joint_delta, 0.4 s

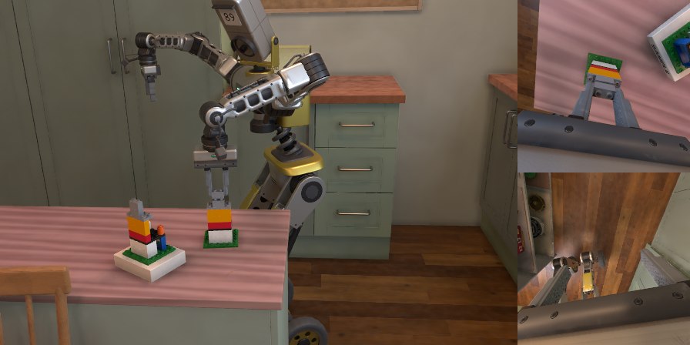R joints 137 63 -118 107 -67 98 -140, 389 -309 254, 0 0 -100, 0 -100 0, 110. L joints 5 119 -21 100 118 -72 72, 332 507 160, 0 0 -100, 96 -29 0, 30. Torso joints 336. Base. Camera 634 1824 725, -28 -89 -36, -95 31 -3

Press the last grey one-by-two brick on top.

L497496498502495506503470
